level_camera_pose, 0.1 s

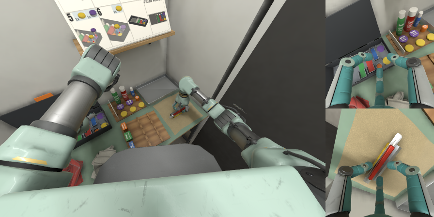R 128 668 464, 0 100 0, -59 0 81, 40, tips 0 -28 146, 24 14 146, -24 14 146. L -403 517 298, -27 65 71, 85 -20 49, 39, tips 0 28 147, 24 -14 146, -24 -14 146. Base. Head -5 55. Camera 1532, 0 82 57, 100 0 0
R532667366500600500441500581040t500500500i500500500m500500500 L399629324473565571585480549039t500500500i500500500m500500500 B500500500 E500500

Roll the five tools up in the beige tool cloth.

R535668364499600500428499569040 L399629324473565572585480549039m501500500
